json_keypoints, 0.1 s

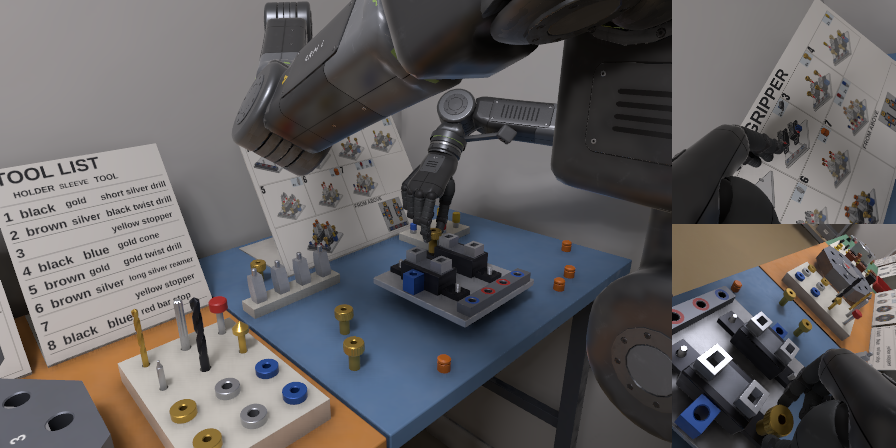R 461 -65 93, 0 1 -100, -38 93 1, 16, tips 15 25 125, 15 67 125, 6 45 70, -10 42 62, -22 40 56. L 660 83 252, 0 0 -100, -91 42 0, 96, tips 15 12 123, 21 -106 124, 4 -106 125, -13 -107 122, -28 -104 102. Base. Camera -187 456 425, 84 -42 -36, -46 -88 -4
{"right": {"points": [461.0, -65.7, 212.6, 467.6, -81.2, 92.4, 454.0, -47.9, 92.8], "thumb": [15.0, 25.2, 124.5], "index": [15.1, 67.4, 125.4], "middle": [6.5, 44.9, 69.9], "ring": [-9.9, 42.2, 61.7], "little": [-21.5, 40.4, 55.9]}, "left": {"points": [659.8, 82.7, 371.9, 607.3, 107.7, 252.0, 712.3, 58.4, 251.9], "thumb": [15.1, 12.0, 123.1], "index": [21.1, -105.7, 124.2], "middle": [4.0, -106.3, 125.3], "ring": [-12.5, -106.9, 121.6], "little": [-28.1, -104.4, 102.2]}, "base": [0.0, 0.0, 0.000]}

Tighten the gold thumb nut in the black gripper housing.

{"right": {"points": [460.6, -65.8, 212.7, 467.8, -82.8, 92.5, 453.1, -46.5, 92.9], "thumb": [7.3, 24.3, 124.5], "index": [22.0, 68.4, 125.4], "middle": [6.4, 44.8, 70.0], "ring": [-9.9, 42.1, 61.9], "little": [-21.0, 40.5, 55.5]}, "left": {"thumb": [15.0, 11.9, 123.1], "index": [21.1, -105.6, 124.2], "middle": [4.0, -106.2, 125.3], "ring": [-12.6, -106.9, 121.5]}, "base": [0.0, 0.1, 0.000]}
